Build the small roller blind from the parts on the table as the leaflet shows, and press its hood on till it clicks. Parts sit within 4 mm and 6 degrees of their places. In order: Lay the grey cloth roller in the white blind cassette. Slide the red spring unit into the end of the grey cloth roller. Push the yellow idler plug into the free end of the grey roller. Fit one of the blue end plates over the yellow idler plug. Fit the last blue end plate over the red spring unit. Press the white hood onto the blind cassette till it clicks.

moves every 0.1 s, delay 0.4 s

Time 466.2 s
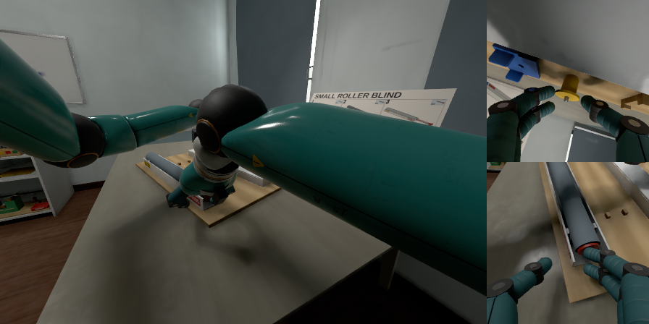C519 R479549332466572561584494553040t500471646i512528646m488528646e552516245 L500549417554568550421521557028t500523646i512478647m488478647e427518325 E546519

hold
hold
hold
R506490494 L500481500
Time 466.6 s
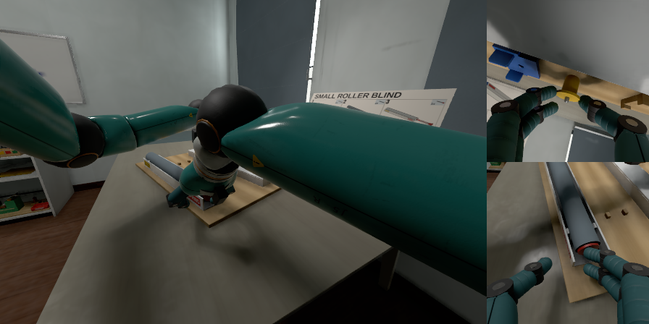C519 R479549332466572561584494553040t500471646i512528646m488528646e552516245 L499549417554568550421521557025t500522645i512478647m488482646e427518325 E546519

R511479488 L500462500
R511468487e514494500 L500453500
R507463490e509490504 L500458499
R504465494e506487507 L499473500
R502472497e503488507
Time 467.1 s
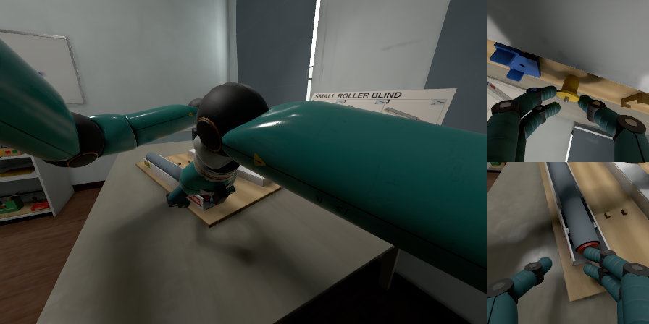C519 R480547331466572561584494553040t500471646i512528646m488528646e554516245 L499547416554568550421521557024t500522645i512478647m488483646e427517325 E546519

R501484499
hold
hold
hold
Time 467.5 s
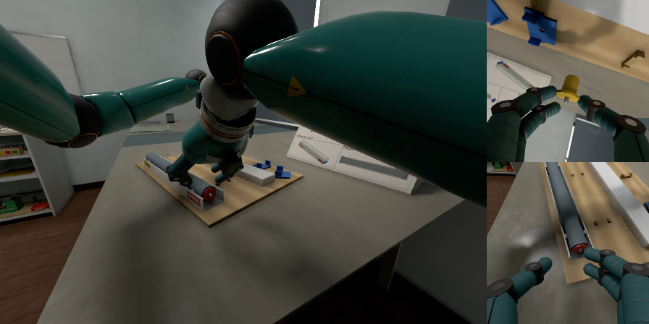C519 R483531326466572561584494553040t500471646i512528646m488528646e559511247 L499529417554568550421521557024t500522645i512478647m488483646e425510329 E546519

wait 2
B494501503
B484502508
B473503514
B463503520
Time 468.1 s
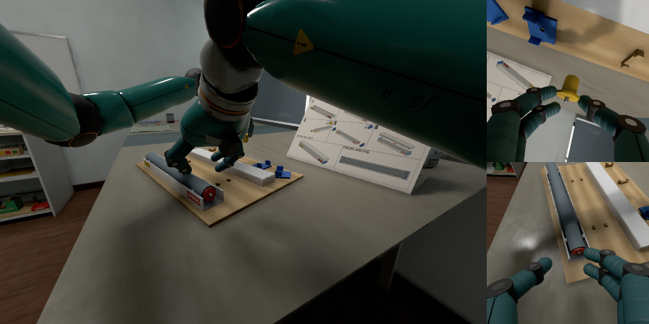C519 R483529326466572561584494553040t500471646i512528646m488528646e559511247 L499529417554567550421521557024t500522645i512478647m488483646e425510329 E546519

B454504525
B447505529
B441505531
B437505533
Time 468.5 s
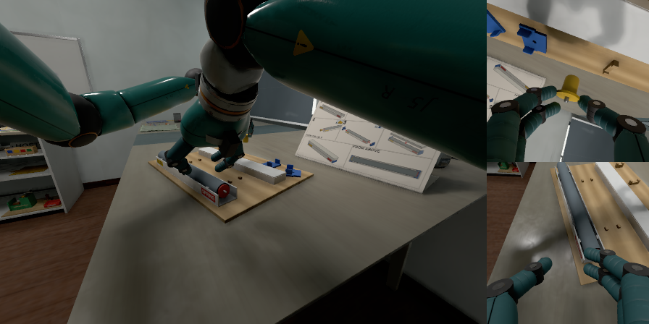C519 R483529326466572561584495553040t500471646i512528646m488528646e559511247 L499530417554568550421521557024t500521645i512478647m488483646e425510329 E546519

B435506535
B434506535
B437505534
L501500500 B440505532
